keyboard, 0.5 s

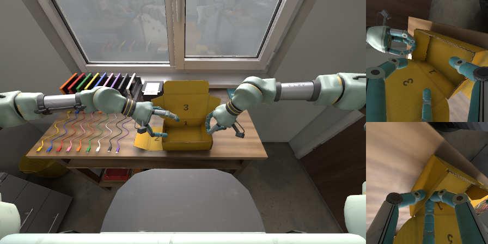R 121 468 361, -38 92 10, -93 -37 -3, 5, tips 0 -11 144, 8 9 141, -3 8 142. L -55 411 353, 81 58 10, -38 64 -66, 85, tips 0 55 147, 42 -24 147, -42 -24 147. Base. Head 0 49. Camera 535, 0 76 65, 100 0 0

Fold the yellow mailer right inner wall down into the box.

L> d40 f1 w9 i11 e11 j8 x33 thumb 0 -16 0 index -10 6 0 middle 12 7 0
